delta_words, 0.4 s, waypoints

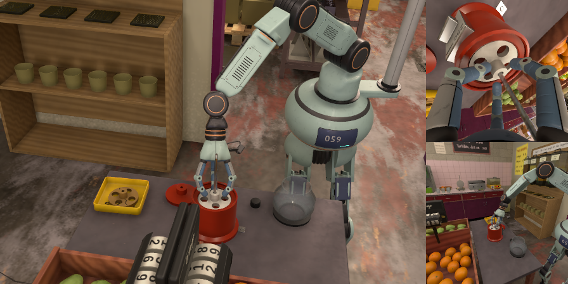R 36 892 1062, 2 89 -45, 3 -45 -89, 40, tips 0 -19 147, 28 16 147, -28 16 147. Camera 1786, 2 56 83, 100 -3 0

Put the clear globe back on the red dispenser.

R right 6 up 62 away 41 tipaway 2 open 66t500458501i526515500m474515500
